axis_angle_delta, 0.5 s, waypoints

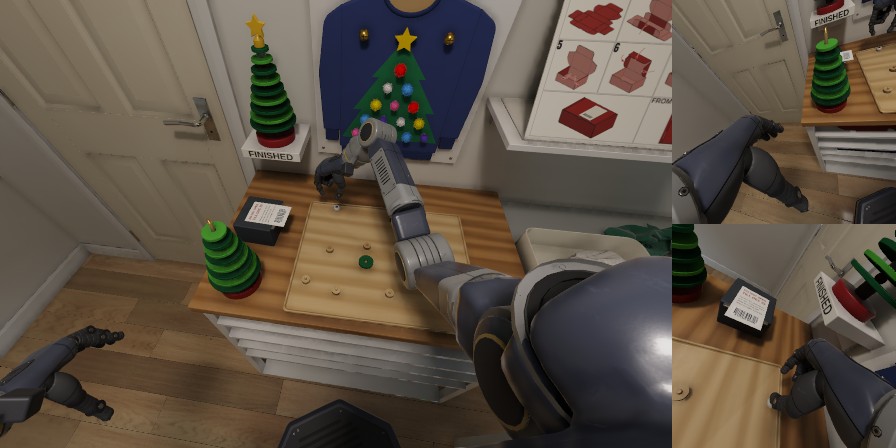R 649 -229 101, -4 4 -100, 74 67 0, 19, tips 15 23 125, 15 71 126, 6 43 74, -10 41 66, -21 39 60. L 332 271 167, 0 -26 -97, -100 0 0, 96, tips 15 12 123, 21 -106 124, 4 -106 125, -13 -107 122, -28 -104 102. Base. Head -22 50. Camera 105 -29 656, 59 -24 -77, -37 -93 0

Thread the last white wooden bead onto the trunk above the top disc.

right position: 1.4 -2.9 -5.6; rotation: -0.70 -0.63 0.34 0.6; gripper: 1.9; thumb: 0.0 0.0 0.0; index: 0.0 0.0 0.0; middle: 0.1 0.0 -0.1; ring: 0.0 0.0 -0.1; little: 0.0 0.0 0.0
left position: 0.0 0.0 0.0; rotation: -0.69 0.61 0.39 0.4
base: 0.0 0.0 0.0
